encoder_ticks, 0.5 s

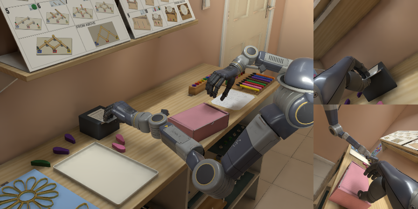R joints 63 60 -78 94 114 -64 -61, 468 -119 126, 10 46 -88, 19 86 47, 48, tips 15 15 125, 21 78 125, 4 79 125, -13 79 122, -28 81 110. L joints 43 45 -71 72 -35 -22 78, 729 234 81, 75 1 -67, -67 -1 -75, 3, tips 15 -38 124, 21 -56 126, 4 -57 125, -13 -54 122, -28 -53 110. Torso joints 535. Base. Camera -114 1087 727, 54 -72 -44, -80 -60 2
2766,2730,1164,3116,3342,1320,1360,48,15,15,125,21,78,125,4,79,125,-13,79,122,-28,81,110,2533,2566,1244,2862,1651,1796,2935,3,15,-38,124,21,-56,126,4,-57,125,-13,-54,122,-28,-53,110,535,0,0,2048

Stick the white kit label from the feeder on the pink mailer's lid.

2766,2730,1164,3116,3343,1320,1360,43,15,20,125,21,74,125,4,75,125,-13,75,122,-28,79,110,2535,2569,1239,2864,1662,1792,2932,0,16,-47,122,20,-48,123,4,-54,124,-12,-51,121,-28,-52,110,535,0,0,2048
